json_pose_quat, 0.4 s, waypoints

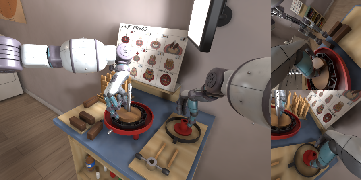R 837 -95 85, 0 0 -100, 66 75 0, 60, tips 22 18 153, 30 98 155, 6 99 155. L 669 130 94, 5 -42 -91, 99 12 0, 31, tips 21 -22 153, 22 -93 154, 9 -55 79. Base. Camera 273 -244 489, 70 54 -47, 63 -78 5
{"right": {"position": [0.837, -0.095, 0.085], "rotation": [0.000, 0.351, 0.936, 0.002], "gripper": 0.060, "thumb": [0.022, 0.018, 0.153], "index": [0.030, 0.098, 0.155], "middle": [0.006, 0.099, 0.155]}, "left": {"position": [0.669, 0.130, 0.094], "rotation": [0.162, 0.648, 0.730, -0.144], "gripper": 0.031, "thumb": [0.021, -0.022, 0.153], "index": [0.022, -0.093, 0.154], "middle": [0.009, -0.055, 0.079]}, "base": [0.000, 0.000, 0.000]}

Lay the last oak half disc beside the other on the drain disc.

{"right": {"position": [0.838, -0.095, 0.085], "index": [0.030, 0.098, 0.154], "middle": [0.006, 0.097, 0.155]}, "left": {"position": [0.669, 0.130, 0.093], "rotation": [0.162, 0.646, 0.731, -0.145], "gripper": 0.032, "thumb": [0.021, -0.021, 0.153], "index": [0.022, -0.094, 0.154]}}
